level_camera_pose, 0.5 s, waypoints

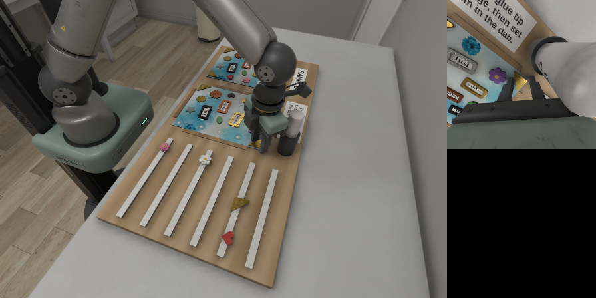R 99 470 400, 0 100 0, 41 0 -91, 34. Camera 503, 1 78 63, 100 -1 0
R525618350500600500541500409034

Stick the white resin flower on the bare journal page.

R522614349500600500546500411032
